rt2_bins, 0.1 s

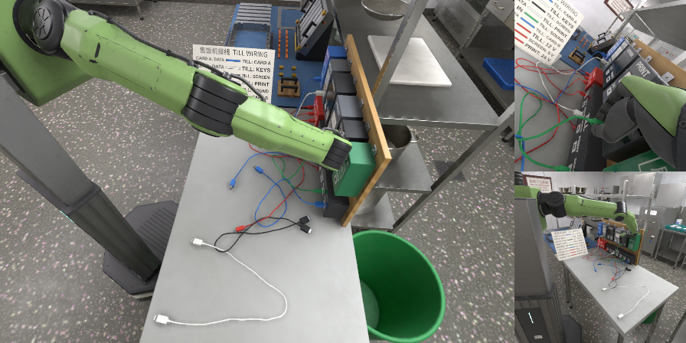R 380 -644 1027, 23 0 -97, 92 34 21, 1, tips 15 36 123, 16 58 126, 7 46 62, -10 43 56. Base. Camera -178 -756 1628, 52 31 -79, 54 -84 2

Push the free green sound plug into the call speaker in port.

0 128 127 128 126 127 128 255 128 128 128 128 128 128 128 128 128 128 128 128 128 128 128
